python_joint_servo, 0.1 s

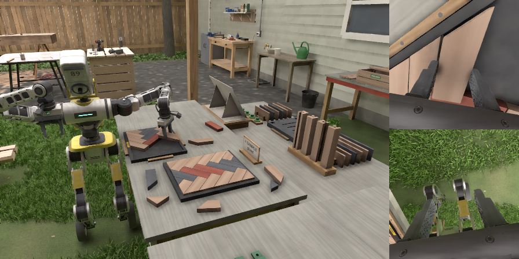R joints 123 35 -87 97 -59 107 -112, 382 -130 238, -1 0 -100, 0 -100 0, 59. L joints 66 114 -59 131 -81 98 65, 213 443 64, -11 11 -99, 70 -70 -15, 48. Torso joints 279. Base. Camera 1645 97 749, -86 31 -41, 34 94 -1
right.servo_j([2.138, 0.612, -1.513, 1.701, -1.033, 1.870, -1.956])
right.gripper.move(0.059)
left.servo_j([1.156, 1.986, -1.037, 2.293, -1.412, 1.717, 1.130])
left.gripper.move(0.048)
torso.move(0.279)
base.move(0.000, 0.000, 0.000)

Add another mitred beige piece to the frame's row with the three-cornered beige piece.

right.servo_j([2.138, 0.613, -1.513, 1.702, -1.033, 1.870, -1.956])
left.servo_j([1.136, 1.998, -1.091, 2.308, -1.451, 1.653, 1.129])
left.gripper.move(0.038)
